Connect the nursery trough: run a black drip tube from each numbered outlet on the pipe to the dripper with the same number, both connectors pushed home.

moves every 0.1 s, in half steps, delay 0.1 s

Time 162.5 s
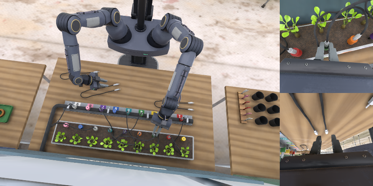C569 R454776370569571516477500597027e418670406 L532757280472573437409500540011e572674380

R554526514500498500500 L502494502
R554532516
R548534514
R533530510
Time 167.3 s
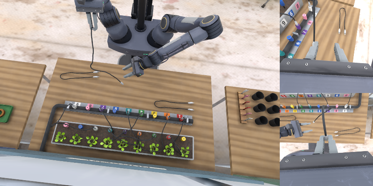C569 R453660389500593463400501502010e429638478 L484738372422562488485500599043e593661398

L500500502
hold
hold
hold
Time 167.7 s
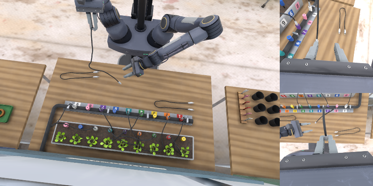C569 R453660389500593463400501502010e429638478 L484738372422562488485500599043e593661398

hold
hold
hold
hold
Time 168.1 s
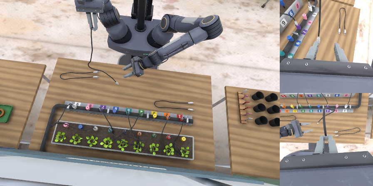C569 R453660389500593463400501502010e429638478 L484738372422562488485500599043e593661398

hold
hold
hold
hold
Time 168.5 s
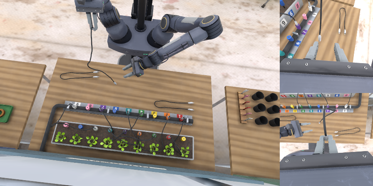C569 R453660389500593463400501502010e429638478 L484738372422562488485500599043e593661398

hold
hold
hold
hold
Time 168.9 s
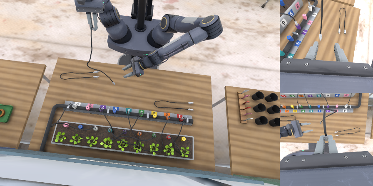C569 R453660389500593463400501502010e429638478 L484738372422562488485500599043e593661398

hold
hold
hold
hold
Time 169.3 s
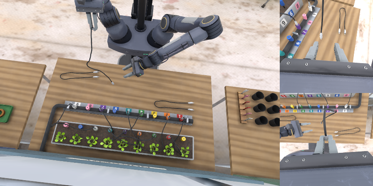C569 R453660389500593463400501502010e429638478 L484738372422562488485500599043e593661398

hold
hold
hold
hold
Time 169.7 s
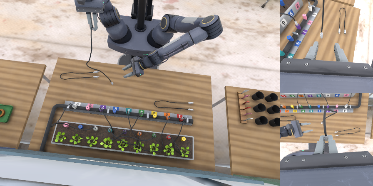C569 R453660389500593463400501502010e429638478 L484738372422562488485500599043e593661398

hold
hold
hold
hold
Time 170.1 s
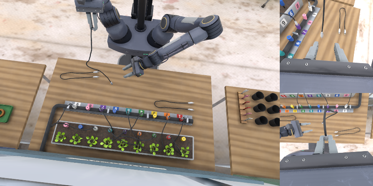C569 R453660389500593463400501502010e429638478 L484738372422562488485500599043e593661398

hold
hold
hold
hold
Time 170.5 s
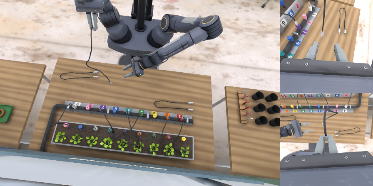C569 R453660389500593463400501502010e429638478 L484738372422562488485500599043e593661398

hold
hold
hold
hold
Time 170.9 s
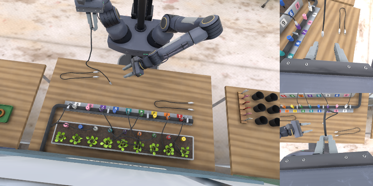C569 R453660389500593463400501502010e429638478 L484738372422562488485500599043e593661398

hold
hold
hold
hold
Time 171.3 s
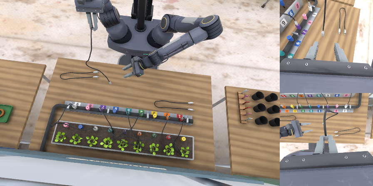C569 R453660389500593463400501502010e429638478 L484738372422562488485500599043e593661398

hold
hold
hold
hold
L492520499500498500500
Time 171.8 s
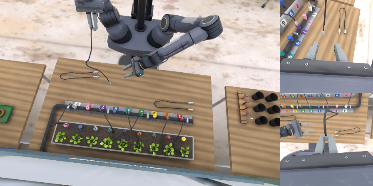C569 R453660389500593463400501502010e429638478 L484738372422562488485500599043e593661398

L477542497500494496500
L461560493501488492500
L446570490503482488500
L436568485503478488500
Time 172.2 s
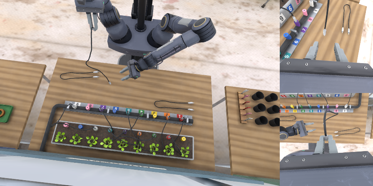C569 R453660389500593463400501502010e429638478 L478749370426565484479499598043e583660393

L431558480503476488500
L435542480501482490500
L444524483499492494479
L458512487
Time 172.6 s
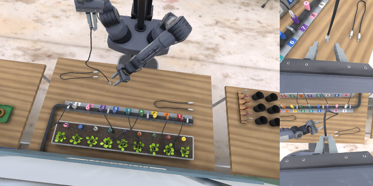C569 R452660390500593463400501502010e429638478 L464760366434571476466500594043e553658392

L473504491
L488500497
hold
hold
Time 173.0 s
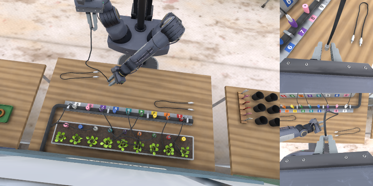C569 R452660389500593463400501502010e429638478 L458761364434571476465500594022e545659392

L502498502500500500478
hold
hold
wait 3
R500516480494500501500 L509496473498492502500
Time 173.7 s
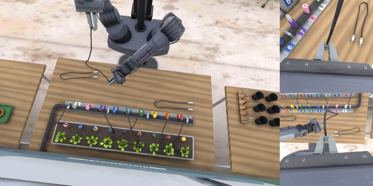C569 R452660390500593463400501502010e429638479 L458761364434571476465500594011e545659392

R499536454490500501500 L515492440498482502500
R498556430484500502500 L521488409498470502500
R496568414478500501500 L527482388497460504500
R493572408472502501500 L528482380493454507500
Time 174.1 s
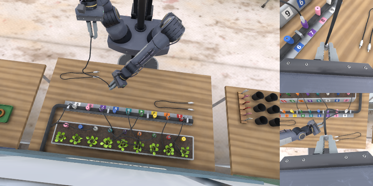C569 R452668380499590457400500502010e430638477 L461760352437570467454500589011e545660392

R493574406472502501500 L528488378491452509500
R494566418476500501500 L524502394491456509500
R498554432484500502500 L520514415493462509500
R498540450490500501500 L513524444495474507500
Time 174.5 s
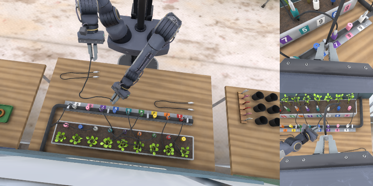C569 R450683360498581442400500503010e431637471 L466758327448565444427500569011e537661393

R500524466 L507528473497488504500
R500510486 L503518494
hold
L502500502
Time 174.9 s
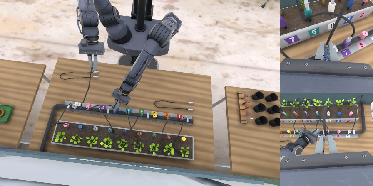C569 R450690352498579438400500503010e431636464 L468764319453561437419499559011e532667390

hold
hold
L500508502
L500516502
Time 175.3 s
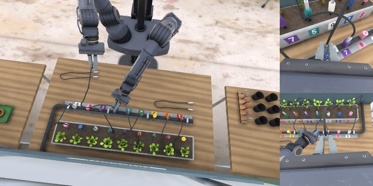C569 R450690352498579438400500503010e431636464 L468764319453561437420499559011e532667390

L500518502
L500516502
L502516504
L503516506502500498500
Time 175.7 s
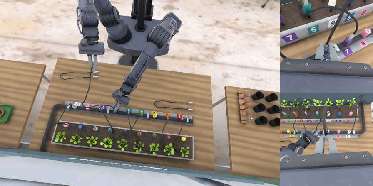C569 R450690352498579438400500503010e431636464 L468768319453561436419499559011e531670388

L503516506
hold
hold
L505522509506500497500
